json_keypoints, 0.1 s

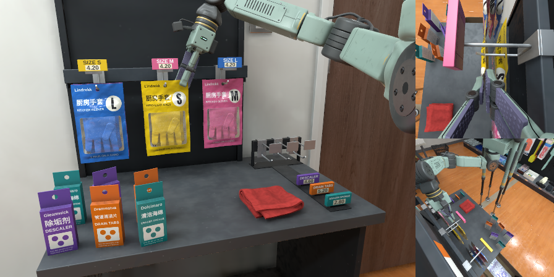R 820 116 1006, 7 41 -91, 98 -18 0, 1. Base. Camera 48 404 1056, 88 -41 -26, -43 -90 -2
{"arm": {"points": [811.7, 66.2, 1115.0, 809.9, 117.7, 1006.1, 831.0, 113.9, 1006.1]}, "base": [0.0, 0.0, 0.000]}

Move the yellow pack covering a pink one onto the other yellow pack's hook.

{"arm": {"points": [818.6, 64.9, 1113.6, 817.7, 116.4, 1004.8, 837.4, 112.9, 1004.7]}, "base": [-0.2, 0.0, 0.000]}
